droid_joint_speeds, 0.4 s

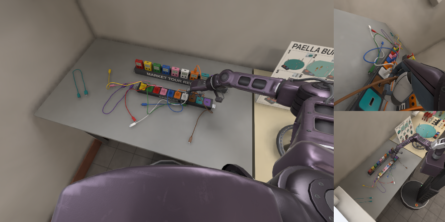R joints 69 48 -102 84 120 -28 -68, 503 -138 853, 12 8 -99, 27 96 11, 6, tips 15 25 91, 15 50 93, 5 38 53, -8 36 47, -18 35 43. Torso joints 731. Base. Head 0 63. Camera 114 -3 1432, 45 0 -89, 0 -100 0

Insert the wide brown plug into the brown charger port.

[-0.04, -0.01, 0.03, -0.04, 0.02, -0.01, -0.05, 1.00, 0.000, 0.000, 0.000, 0.000, 0.000, 0.000, 0.000, 0.000, 0.000, 0.000, 0.000, 0.000, 0.000, 0.000, 0.000, 0.000, 0.000, 0.000, 0.000, 0.00, 0.00]
